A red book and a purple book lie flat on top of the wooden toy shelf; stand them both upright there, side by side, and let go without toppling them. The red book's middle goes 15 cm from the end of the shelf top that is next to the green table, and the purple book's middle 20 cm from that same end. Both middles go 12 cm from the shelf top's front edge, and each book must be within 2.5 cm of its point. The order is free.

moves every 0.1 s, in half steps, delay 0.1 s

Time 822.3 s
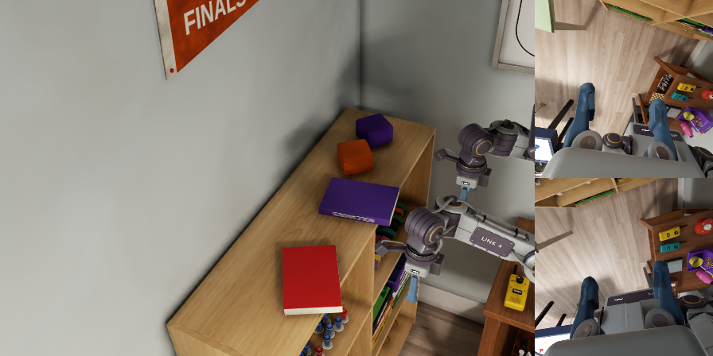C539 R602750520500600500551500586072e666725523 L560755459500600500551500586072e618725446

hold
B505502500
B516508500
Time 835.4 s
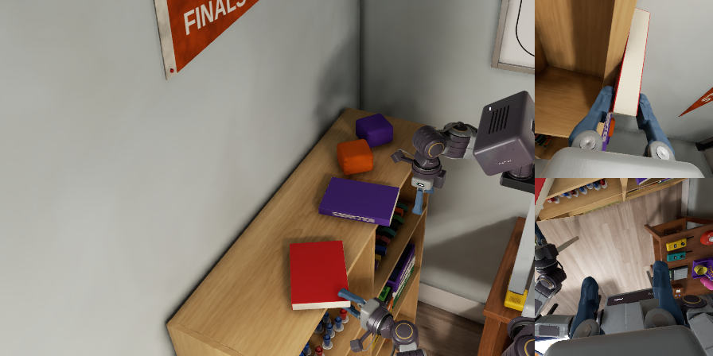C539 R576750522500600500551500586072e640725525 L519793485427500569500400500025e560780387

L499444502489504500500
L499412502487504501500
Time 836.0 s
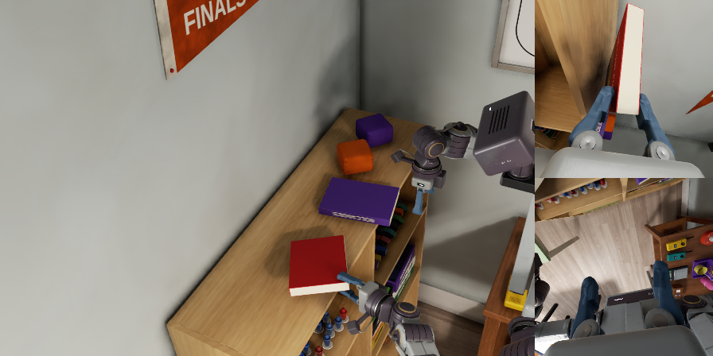C539 R576750522500600500551500586072e640725525 L519776486431510572500401514026e563771385

L464412492463510511500
L452412490464512514500
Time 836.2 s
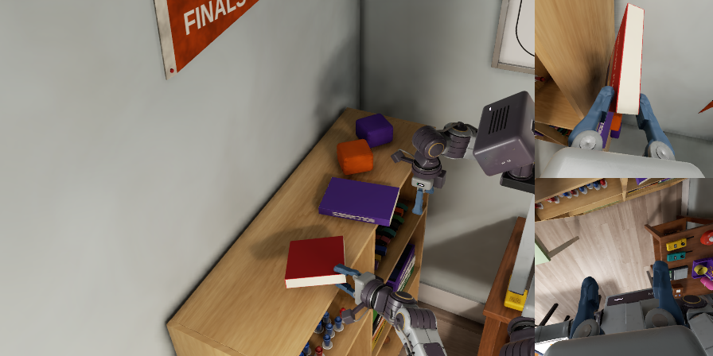C539 R576750522500600500551500586072e640725525 L516769485433518572502404526026e564766386

L444414489464512514500
L435416490466512517500
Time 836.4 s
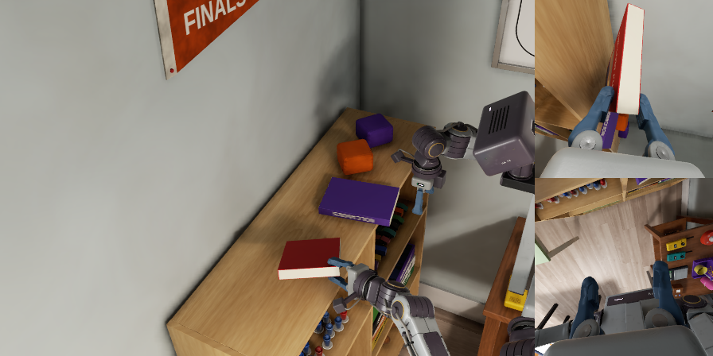C539 R576750522500600500551500586072e640725525 L512762484436525572506407537026e564762388

L429422489465512518500
L422430491466512521500
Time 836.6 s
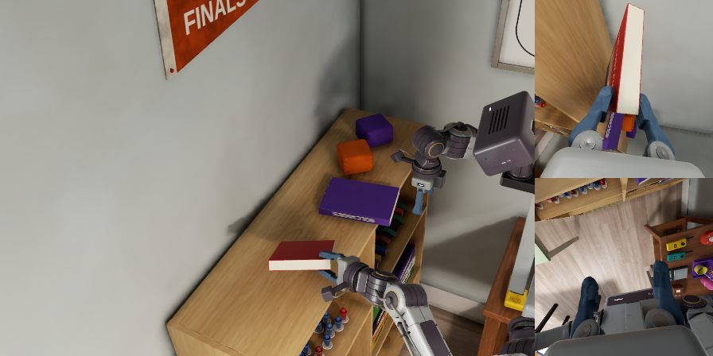C539 R576750522500600500551500586072e640725525 L507755483438531572511413547026e564757392

L418436489465510523500
L416444491467510524500
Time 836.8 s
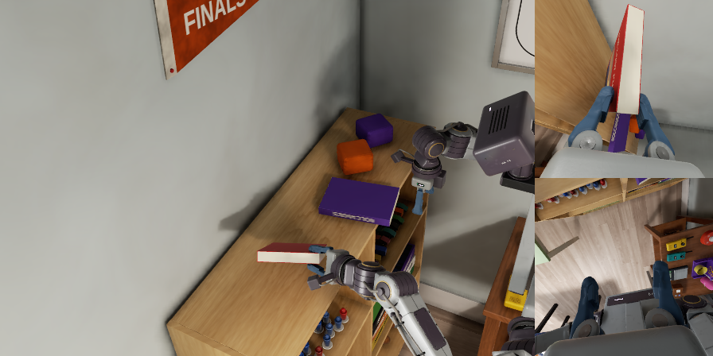C539 R576750522500600500551500586072e640725525 L501750483439536571518419556026e563752396

L414450490466508525500
L413456492468508528500
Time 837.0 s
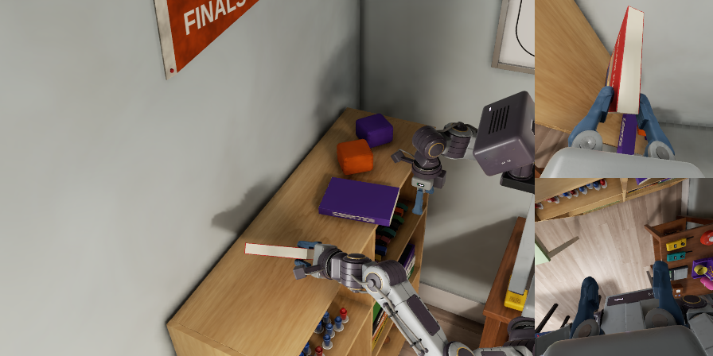C539 R576750522500600500551500586072e640725525 L494745482439540569524427564026e563747402

L414462494469508531500
L418468496468506533500
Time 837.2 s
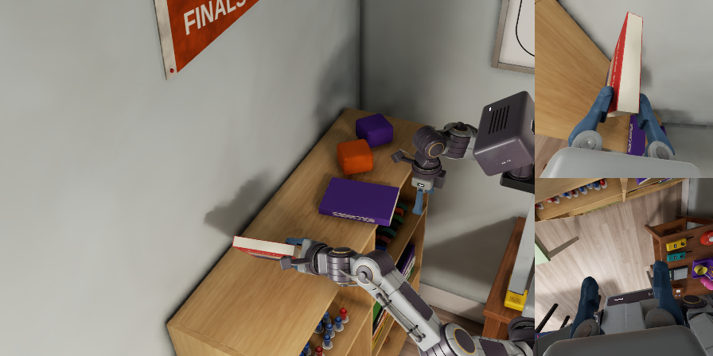C539 R576750522500600500551500586072e640725525 L487742481438542566531435570026e563743409

L422472497470504533500
L426476497470502533500
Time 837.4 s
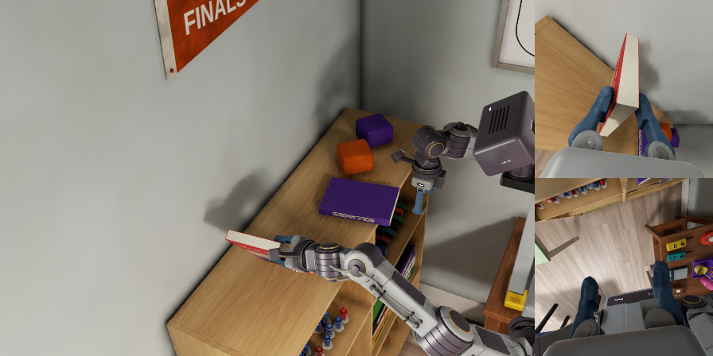C539 R576750522500600500551500586072e640725525 L480739481436542564538445574026e563741418

L432478499472502534500
L441482503471500536500
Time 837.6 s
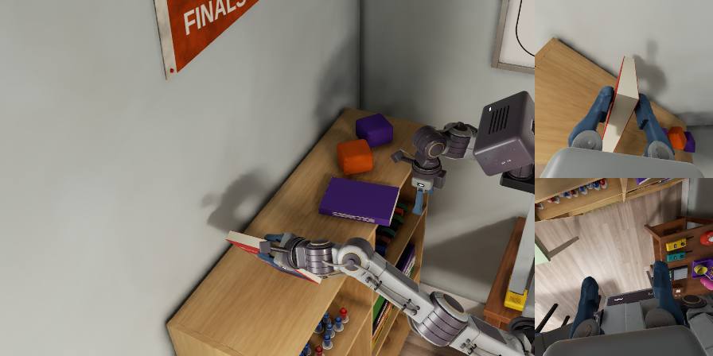C539 R576750522500600500551500586072e640725525 L474738481433542561544456578026e563741427

L450486506472500538500
L460492508472500538500
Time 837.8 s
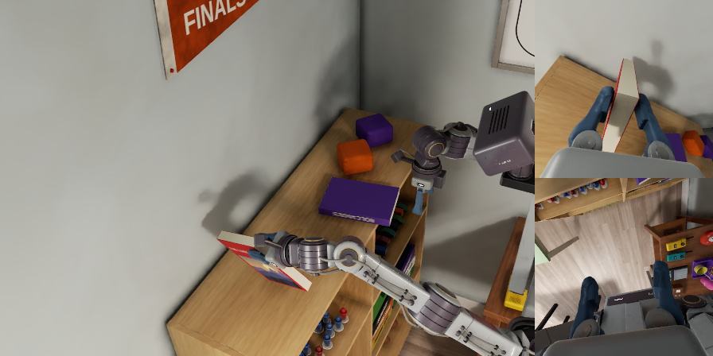C539 R576750522500600500551500586072e640725525 L470736481429540558548467581026e562743435

L467498508475498537500
L476502508475498537500
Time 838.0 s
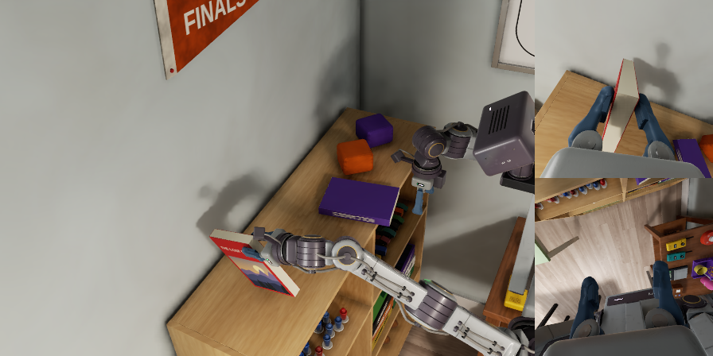C539 R576750522500600500551500586072e640725525 L467735482425536555551480584026e561745439

L483504504478496534500
L492502503485498526500
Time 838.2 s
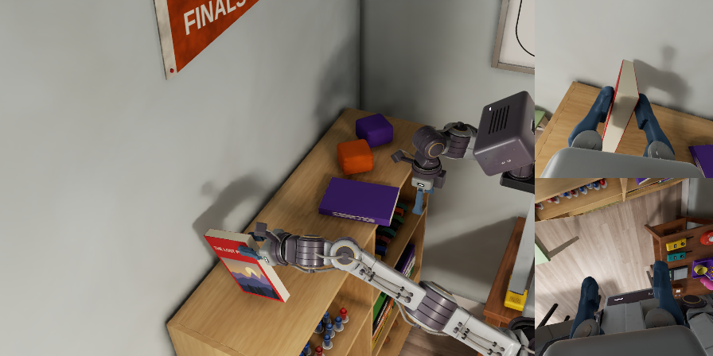C539 R576750522500600500551500586072e640725525 L465735483420532552552492585026e561745438

hold
hold
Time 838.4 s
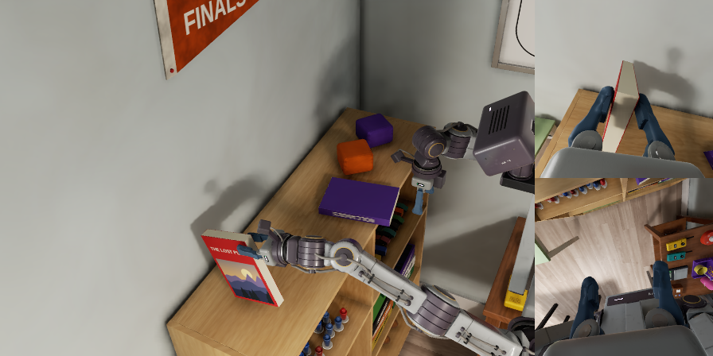C539 R576750522500600500551500586072e640725525 L464736483418529550551498586026e561744434

hold
hold
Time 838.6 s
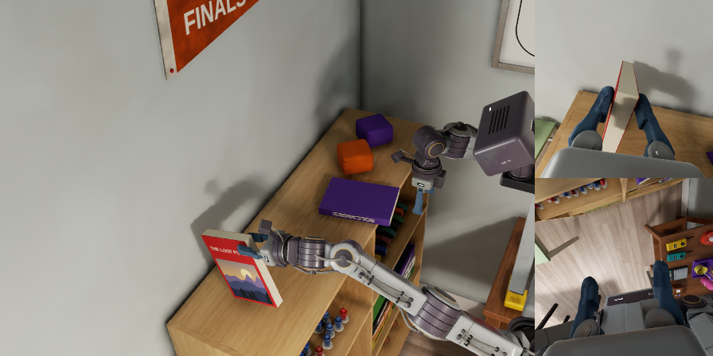C539 R576750522500600500551500586072e640725525 L464736483418527550552500586026e561743433

L504510495e494502478
L509518493e495500457
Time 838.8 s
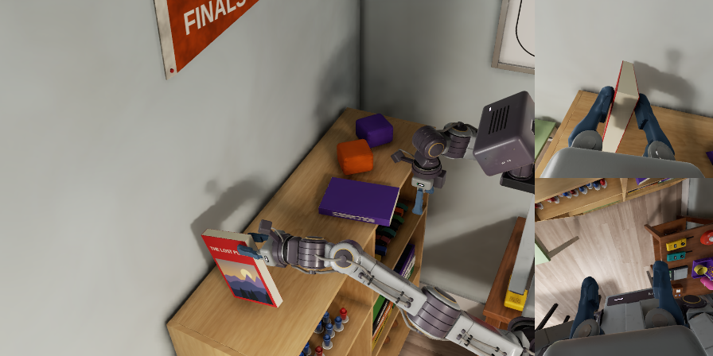C539 R576750522500600500551500586072e640725525 L464736483418527550552500586026e561743433

L515526489
L521526489
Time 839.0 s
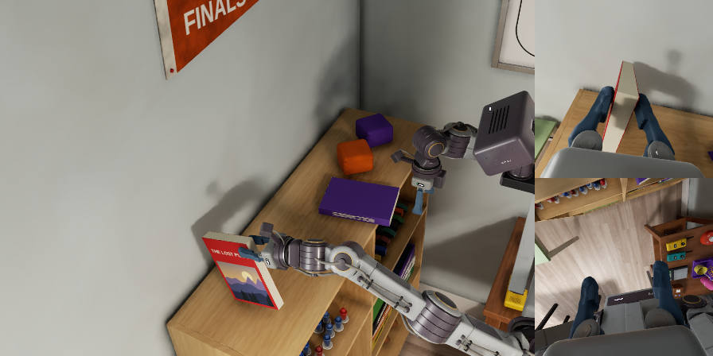C539 R576750522500600500551500586072e640725525 L465738482417527549551500586026e561744430

L534526479
L550524472
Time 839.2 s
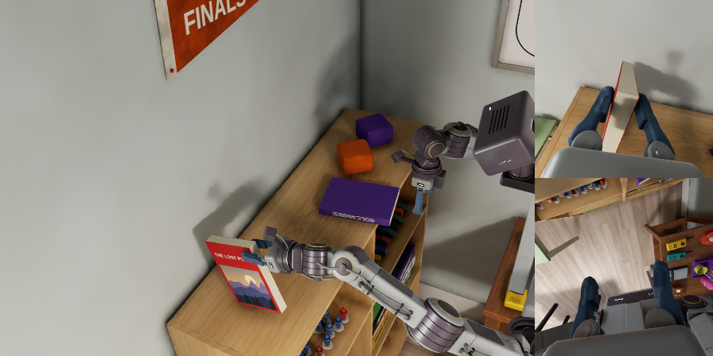C539 R576750522500600500551500586072e640725525 L467740481417527549551500586026e561743425

L561524466
L563530465
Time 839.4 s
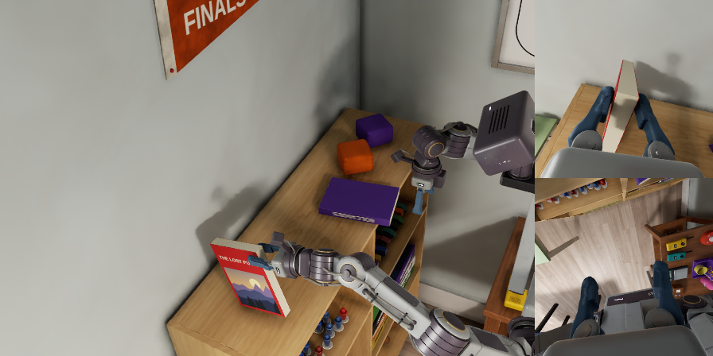C539 R576750522500600500551500586072e640725525 L471742479417526549551500586026e562743418

L558532467
L553532469
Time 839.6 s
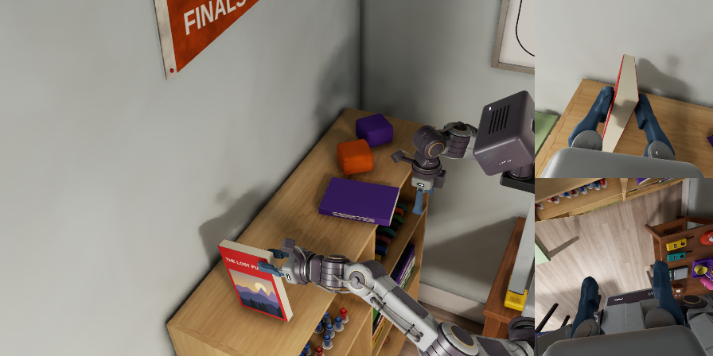C539 R576750522500600500551500586072e640725525 L476744476417525550551500586026e563743410

L543528474
L533524481
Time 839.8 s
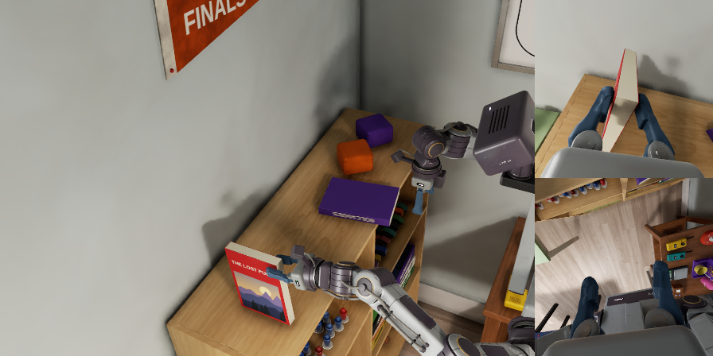C539 R576750522500600500551500586072e640725525 L481747473417526550551500586026e565744404

L520516488
hold
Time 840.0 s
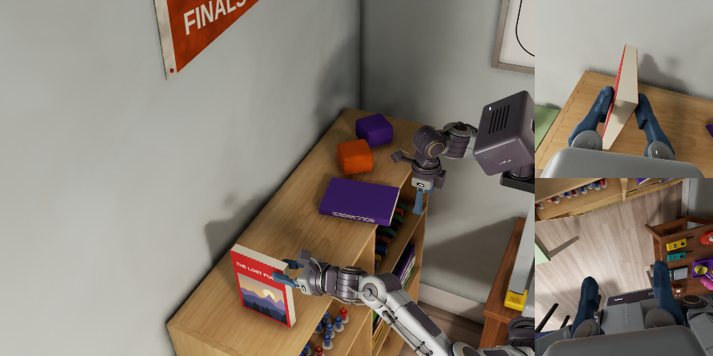C539 R576750522500600500551500586072e640725525 L483748472417526550552500586026e566745400

hold
hold
